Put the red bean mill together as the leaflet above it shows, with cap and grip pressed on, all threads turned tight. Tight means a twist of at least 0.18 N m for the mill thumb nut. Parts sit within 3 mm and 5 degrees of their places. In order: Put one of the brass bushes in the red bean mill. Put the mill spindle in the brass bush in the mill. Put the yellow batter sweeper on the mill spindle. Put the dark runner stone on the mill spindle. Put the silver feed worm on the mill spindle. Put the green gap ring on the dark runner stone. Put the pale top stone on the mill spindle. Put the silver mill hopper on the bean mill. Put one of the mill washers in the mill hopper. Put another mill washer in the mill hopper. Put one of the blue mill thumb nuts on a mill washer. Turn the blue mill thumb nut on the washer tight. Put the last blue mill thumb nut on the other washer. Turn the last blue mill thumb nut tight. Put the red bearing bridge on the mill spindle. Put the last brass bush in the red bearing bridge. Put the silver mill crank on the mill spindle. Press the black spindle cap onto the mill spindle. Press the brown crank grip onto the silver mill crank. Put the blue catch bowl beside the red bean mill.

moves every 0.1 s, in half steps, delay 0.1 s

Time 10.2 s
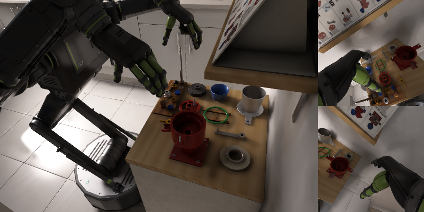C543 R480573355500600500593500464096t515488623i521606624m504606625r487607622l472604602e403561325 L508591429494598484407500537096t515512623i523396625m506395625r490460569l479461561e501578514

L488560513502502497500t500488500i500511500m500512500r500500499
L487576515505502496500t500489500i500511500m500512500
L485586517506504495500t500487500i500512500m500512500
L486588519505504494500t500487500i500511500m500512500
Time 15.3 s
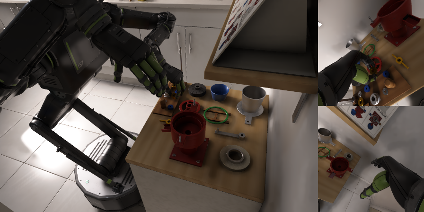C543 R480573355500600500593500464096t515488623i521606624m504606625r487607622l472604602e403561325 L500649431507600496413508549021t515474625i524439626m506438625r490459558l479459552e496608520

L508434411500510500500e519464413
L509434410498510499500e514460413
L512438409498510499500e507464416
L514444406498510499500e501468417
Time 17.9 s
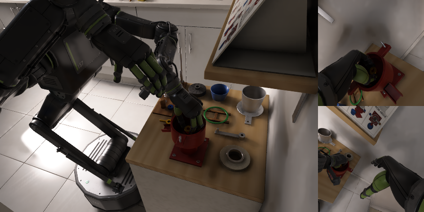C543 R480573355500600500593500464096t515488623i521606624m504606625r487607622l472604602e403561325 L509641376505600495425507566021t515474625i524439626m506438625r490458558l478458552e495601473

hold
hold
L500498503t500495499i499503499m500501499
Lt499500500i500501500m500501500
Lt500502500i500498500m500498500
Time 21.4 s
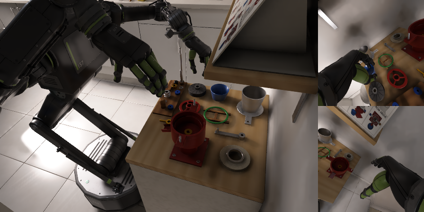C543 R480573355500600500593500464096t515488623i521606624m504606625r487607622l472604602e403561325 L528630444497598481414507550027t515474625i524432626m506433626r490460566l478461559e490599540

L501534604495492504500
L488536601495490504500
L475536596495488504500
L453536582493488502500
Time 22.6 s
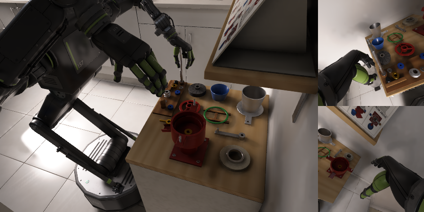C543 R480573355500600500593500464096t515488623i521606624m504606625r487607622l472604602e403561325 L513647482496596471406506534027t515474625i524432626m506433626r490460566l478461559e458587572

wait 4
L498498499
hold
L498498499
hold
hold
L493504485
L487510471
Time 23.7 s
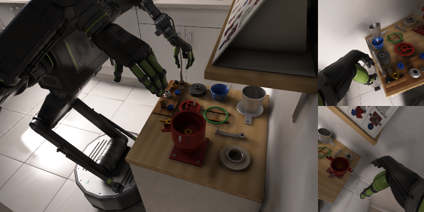C543 R480573355500600500593500464096t515488623i521606624m504606625r487607622l472604602e403561325 L513647481496596471406506534027t515474625i524432626m506433626r490460566l478461559e458587572

L485512467
L487510471500498500500
L491506481
hold
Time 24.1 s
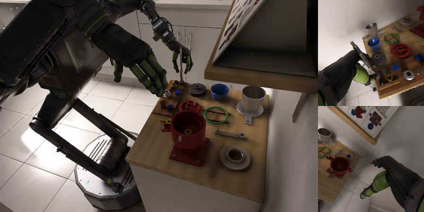C543 R480573355500600500593500464096t515488623i521606624m504606625r487607622l472604602e403561325 L511649475496596471406506533027t515474625i524432626m506433626r490460566l478461559e463592569

hold
Lt500494500i499508500m500506500
hold
Lt500494499i500508499m500506499
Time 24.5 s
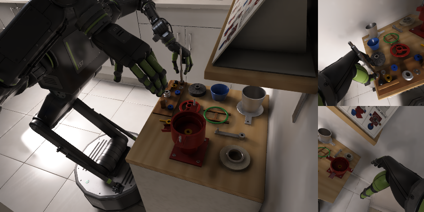C543 R480573355500600500593500464096t515488623i521606624m504606625r487607622l472604602e403561325 L511650475496596471406506533021t515471625i524436626m506436626r490460566l478461559e463593569

Lt500494500i500508499m500506500
Li500507500m500505500
Lt500496500i500506500m500505500
Lt500500499i500501500m500506500
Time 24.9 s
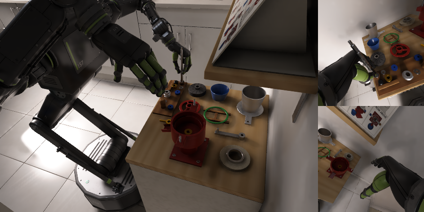C543 R480573355500600500593500464096t515488623i521606624m504606625r487607622l472604602e403561325 L511649475496596471406506533008t515466625i524444626m506443626r490460566l478461559e463593569

Lt500496499i499504499m500501499
Lt500491497i499505498m500502498r500500499l501500499
Lt501488497i499505498r500500497l501500497
Lt501490497
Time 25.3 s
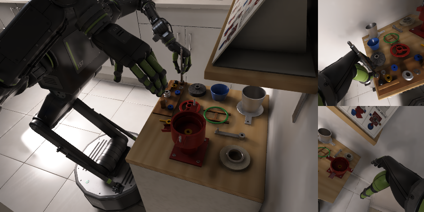C543 R480573355500600500593500464096t515488623i521606624m504606625r487607622l472604602e403561325 L511650475496596471406506533006t515466624i524446626m506444625r490460565l479461559e463593569

Lm500504499r500500497l501500497
Li499505498m500504498r500500497l501500498
Ll500500498
Lm499505498r500500497l500500498
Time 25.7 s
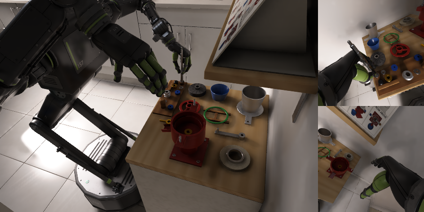C543 R480573355500600500593500464096t515488623i521606624m504606625r487607622l472604602e403561325 L511650475496596471406506533005t515465624i525446626m507443625r490460561l479461555e463593569

L498494499l500499498
L497474500t502490498r500499498
L500452497r500499498l500499498
L500446480t502490497
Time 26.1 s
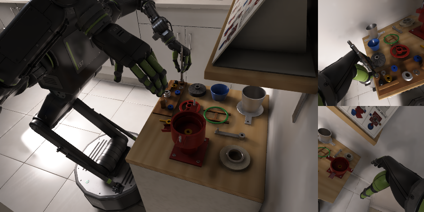C543 R480573355500600500593500464096t515488623i521606624m504606625r487607622l472604602e403561325 L511646475496596471406506533005t515465625i525446625m506443626r490460559l479460553e463592569

L498450459i498505498m500506497r500499498l500499499
L497456429t501490496l500499499e562528456
L496458408r500499499
L497458399r499499499l500499499
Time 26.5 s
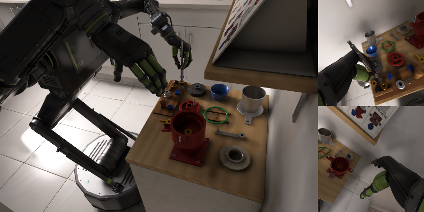C543 R480573355500600500593500464096t515488623i521606624m504606625r487607622l472604602e403561325 L511637464496596471406506534004t516464624i524447625m506444625r490459557l478459551e470595564

L498460397r499498499
L497460399498500499500
L494458399
L494458399e558496386
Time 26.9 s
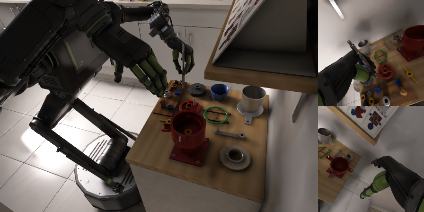C543 R480573355500600500593500464096t515488623i521606624m504606625r487607622l472604602e403561325 L510628442496596471406506534004t516464624i524447625m506444625r490457556l478458551e488602543

L497460399e549488385
L497460399e539482385
L497460399
L496460400t500490497i499505499
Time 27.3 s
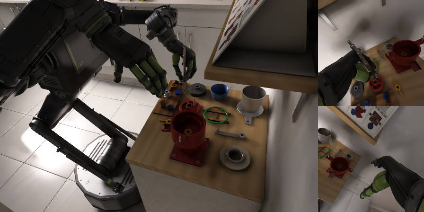C543 R480573355500600500593500464096t515488623i521606624m504606625r487607622l472604602e403561325 L510620420496596471406506534004t516464624i524447625m506444625r490457556l478458551e499600518

L497462399
L499462400
L499466400
L498470402e488472402
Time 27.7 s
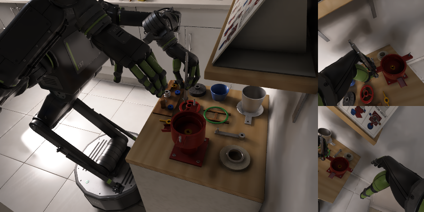C543 R480573355500600500593500464096t515488623i521606624m504606625r487607622l472604602e403561325 L510613398496596472406506534004t516464624i524448626m506444625r490457556l478458551e502595495

L498474404e483468408
L501488424
L502508447
L500534476
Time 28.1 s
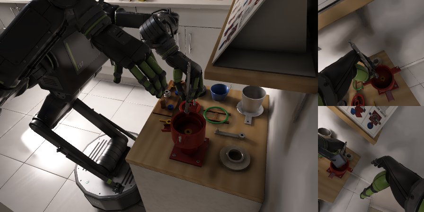C543 R480573355500600500593500464096t515488623i521606624m504606625r487607622l472604602e403561325 L509610379496596472406506534004t516464624i524448626m506444625r490457556l478458551e498590475

L499560494
L500564503
L499550504
L498530503
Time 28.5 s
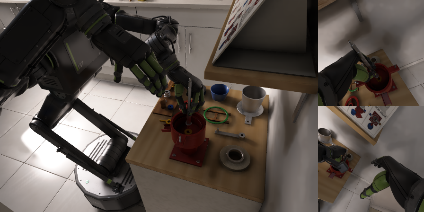C543 R480573355500600500593500464096t515488623i521606624m504606625r487607622l472604602e403561325 L510622376496596471406506534004t516464624i524448626m506444625r490457556l478458551e497596474

L498510503
hold
hold
hold
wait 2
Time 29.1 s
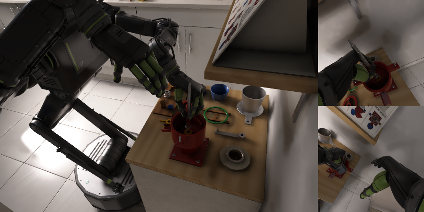C543 R480573355500600500593500464096t515488623i521606624m504606625r487607622l472604602e403561325 L510624376496596471406507534004t516464624i524448626m506444625r490457556l478458551e497599474

hold
hold
L499496504
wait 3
L495500504500498497500t499490497i499504498m500506497
L492504504496496495500
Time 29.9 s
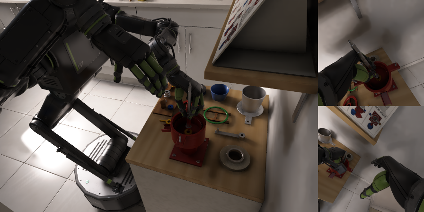C543 R480573355500600500593500464096t515488623i521606624m504606625r487607622l472604602e403561325 L510624377496596471406507534004t516464624i524448626m506444625r490457556l478458551e497599474

L492508504
L496510505e500500503
L498510503
L499508502
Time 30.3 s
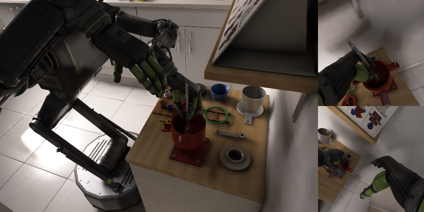C543 R480573355500600500593500464096t515488623i521606624m504606625r487607622l472604602e403561325 L509626377499595470406509532004t515464624i524448625m507444625r490457556l478458551e497600475

hold
hold
hold
L498502503
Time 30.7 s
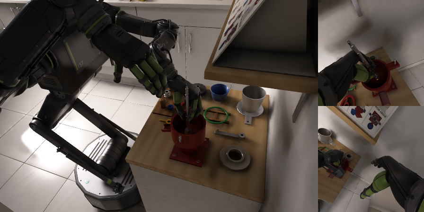C543 R480573355500600500593500464096t515488623i521606624m504606625r487607622l472604602e403561325 L509628377499595469406509532004t515464624i524448625m507444625r490457556l478458551e497600475

L498508503
L499512502
L499510502t501492498i499502500m499505498
Lt500497499i500501500m500502499
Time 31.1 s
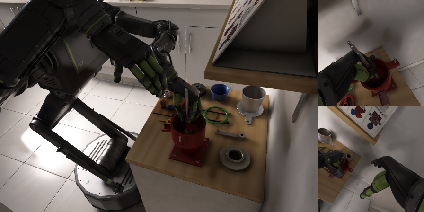C543 R480573355500600500593500464096t515488623i521606624m504606625r487607622l472604602e403561325 L509630377499595470406509532004t515464624i524448625m507444625r490457556l478458551e496601475

Lt500501500i500499500m500499500
Lt500503500i500497500m500497500
Lt500505500i501494500m500495500
Lt500510500i501485500m500490500r500502504l501502504
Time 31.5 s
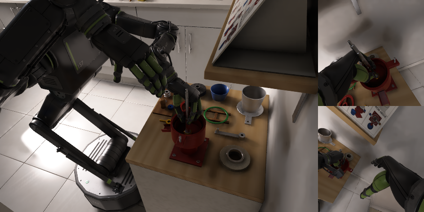C543 R480573355500600500593500464096t515488623i521606624m504606625r487607622l472604602e403561325 L508631377499595469406509532008t515467624i524445626m506441625r490457556l478458551e496602475

Lt500506500i499489500m500493500r500501504l500501503
Lr500502507l501502506
Lt500499500r500500504l500501503
Lr500500503l500500503
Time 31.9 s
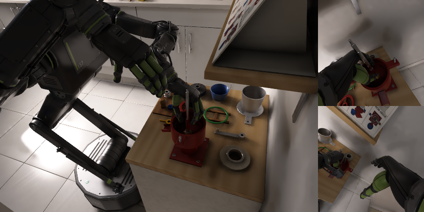C543 R480573355500600500593500464096t515488623i521606624m504606625r487607622l472604602e403561325 L508631377499595469406509532025t515473624i524434626m506433625r490459562l478460556e496602475

Lr500500502l500500502
Lr500500502
hold
Lr500500501l501500501
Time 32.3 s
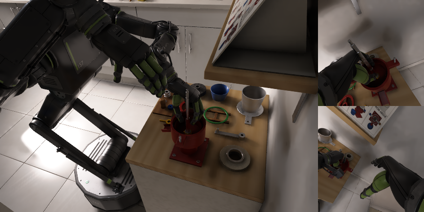C543 R480573355500600500593500464096t515488623i521606624m504606625r487607622l472604602e403561325 L508631377499595469406509532024t515473624i524434626m506433625r490459564l478460558e496602475

Lr500501501
hold
Lr500501501
hold
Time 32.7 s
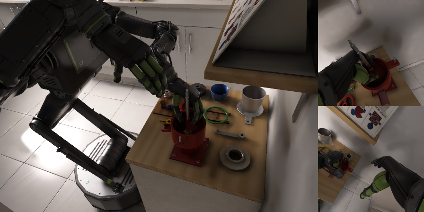C543 R480573355500600500593500464096t515488623i521606624m504606625r487607622l472604602e403561325 L508631377499595469406509532024t515473624i524434626m506433625r490460565l479460559e496602475

hold
hold
hold
hold
